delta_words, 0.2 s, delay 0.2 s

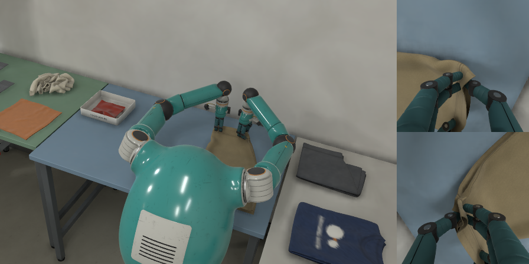R 332 1218 1630, 3 100 6, -60 7 -80, 0, tips 0 -8 145, 12 8 147, -12 8 147. L 213 1217 1673, 4 100 7, 22 -8 97, 0, tips 0 7 146, 12 -8 147, -12 -9 147. Base. Camera 2093, 5 60 80, 100 -9 0

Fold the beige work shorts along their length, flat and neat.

R right 3 up 12 away 11 tipaway 3 ccw 1 tipright 2t500514493i500487494m500487494 L right 4 up 10 away 10 tipaway 3 cw 1t500483491i500513494m500513494 B500500500
